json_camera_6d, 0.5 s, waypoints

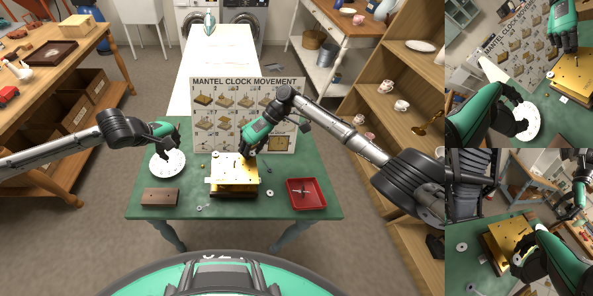R 103 19 648, -1 61 79, -89 36 -29, 23, tips 15 27 124, 23 68 125, 6 61 126, -10 40 66, -22 39 59. L -162 8 576, 0 61 79, -34 74 -58, 34, tips 15 -22 125, 23 -71 126, 6 -71 125, -10 -40 66, -22 -39 59. Base. Head 0 52. Camera 1489, 0 -62 -78
{"right": {"position": [0.103, 0.019, 0.648], "rotation": [0.460, 0.704, -0.541, -0.888, 0.356, -0.291], "gripper": 0.023, "thumb": [0.015, 0.027, 0.124], "index": [0.023, 0.068, 0.125], "middle": [0.006, 0.061, 0.126], "ring": [-0.010, 0.040, 0.066], "little": [-0.022, 0.039, 0.059]}, "left": {"position": [-0.162, 0.008, 0.576], "rotation": [0.942, 0.268, -0.203, -0.336, 0.742, -0.580], "gripper": 0.034, "thumb": [0.015, -0.022, 0.125], "index": [0.023, -0.071, 0.126], "middle": [0.006, -0.071, 0.125], "ring": [-0.010, -0.040, 0.066], "little": [-0.022, -0.039, 0.059]}, "base": [0.000, 0.000, 0.000], "head": [0.002, 0.899]}

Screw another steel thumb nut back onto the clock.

{"right": {"position": [0.104, 0.019, 0.648], "rotation": [-0.399, 0.724, -0.563, -0.917, -0.318, 0.241], "gripper": 0.003, "thumb": [0.017, 0.042, 0.120], "index": [0.023, 0.060, 0.124], "middle": [0.006, 0.055, 0.122], "ring": [-0.010, 0.040, 0.062], "little": [-0.021, 0.039, 0.056]}, "left": {"position": [-0.162, 0.008, 0.576], "rotation": [0.942, 0.268, -0.203, -0.336, 0.742, -0.580], "gripper": 0.034, "thumb": [0.015, -0.022, 0.125], "index": [0.023, -0.071, 0.126], "middle": [0.006, -0.071, 0.125], "ring": [-0.010, -0.040, 0.066], "little": [-0.021, -0.039, 0.059]}, "base": [0.000, 0.000, 0.000], "head": [0.000, 0.898]}
